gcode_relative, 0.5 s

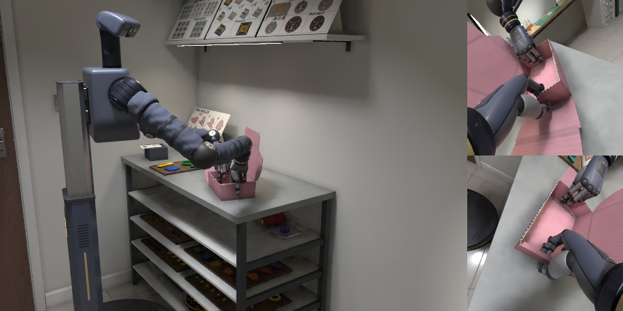R 501 -155 884, -4 -24 -97, 16 96 -24, 19, tips 15 30 124, 24 64 125, 6 64 125, -10 43 73, -22 39 59. L 519 72 880, -5 -17 -98, -4 99 -17, 0, tips 14 -41 124, 25 -53 125, 6 -54 125, -10 -43 56, -21 -41 50. Base. Camera -215 -1734 1457, 40 89 -23, 91 -41 0

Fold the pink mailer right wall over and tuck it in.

T1 G91 G1 X0.0 Y0.3 Z-11.9 A0.0 B0.0 C0.0 S19.3
T1 M100 (ring) 0.0 -2.3 -5.7
T2 G91 G1 X-0.4 Y0.1 Z-0.5 A0.0 B0.0 C0.0 S0.5
